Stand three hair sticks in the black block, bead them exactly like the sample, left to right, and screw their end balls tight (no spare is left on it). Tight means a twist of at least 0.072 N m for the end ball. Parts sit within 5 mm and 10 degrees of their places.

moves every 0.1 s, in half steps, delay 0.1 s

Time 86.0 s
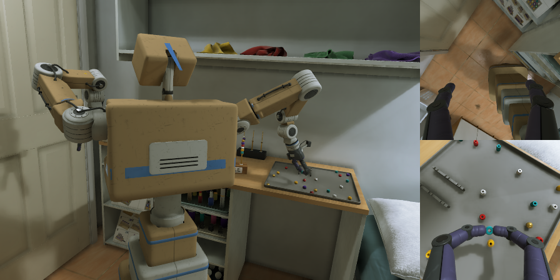C515 R614620569546588515532499405009t500486629i500512630e590517523 L376601562500600500592500540126t500575646i500426647e351524515

R447460590500452500500e500500521
R448460589500452500500
R447460590501452501500
R448460589501452501500
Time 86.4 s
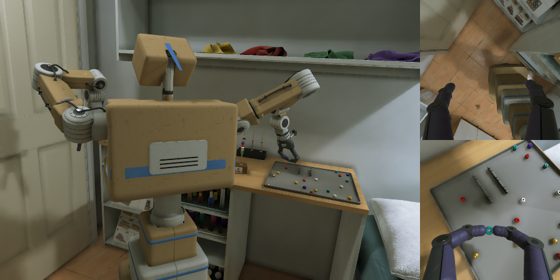C515 R603612589538588529563499422009t500486629i500512630e590517528 L376601562500600500592500540126t500575646i500426647e351524515

R449460591501452501500
R450462588501452501500
R448460589503452500500
R447460590501452499500
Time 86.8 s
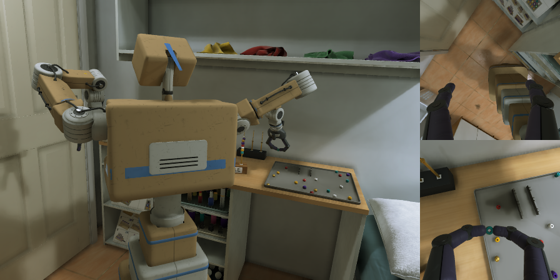C515 R592605609525588540586500448009t500486629i500512630e590519535 L376601562500600500592500540126t500575646i500426647e351524515

R448460589500452500500
R448460589501452501500
R448460589501452501500
R448462589503452500500
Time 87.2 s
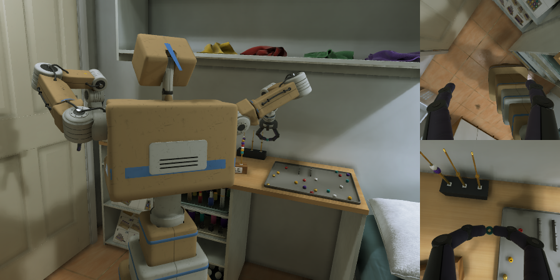C515 R580597628509588546598500480009t500486629i500512630e588520547 L376601562500600500592500540126t500575646i500426647e351524515

R448464589503452500500
R449470591503454500500
R448476592501452501500
R448482592501452501500
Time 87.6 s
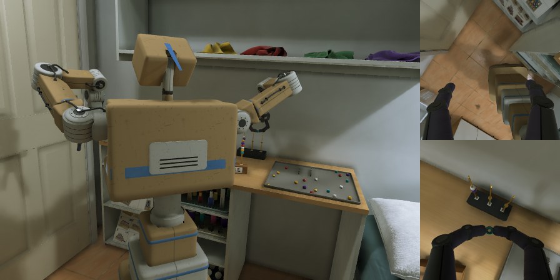C515 R569591648493588546599500515009t500486629i500512630e579519562 L376601562500600500592500540126t500575646i500426647e351524515

R451488584503458500500
R462492563503468500500
R477496537503480500500
R489498515503490500500
